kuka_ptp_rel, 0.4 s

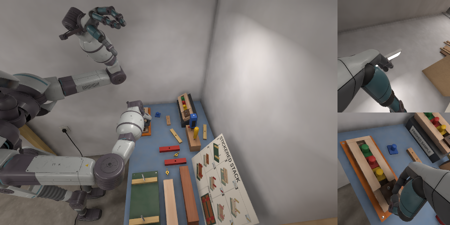R joints 103 7 -93 91 65 -75 57, 618 239 56, -34 -14 -93, 80 47 -36, 0, tips 24 44 134, 28 67 136, 9 54 85. L joints 103 33 -17 125 56 -77 25, 615 84 756, 71 -46 -54, -38 40 -83, 119, tips 21 14 152, 30 -130 154, 6 -130 154. Torso joints 453. Base. Camera 757 -544 962, 6 71 -70, 99 -10 -1

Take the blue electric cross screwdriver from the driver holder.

R: GRIP(8.7)
R: SET_thumb({thumb_x -0.2, thumb_y -8.8, thumb_z 0.2})
R: SET_index({index_x -1.6, index_y 11.1, index_z 0.1})
R: SET_middle({middle_x 0.0, middle_y 0.0, middle_z 3.4})
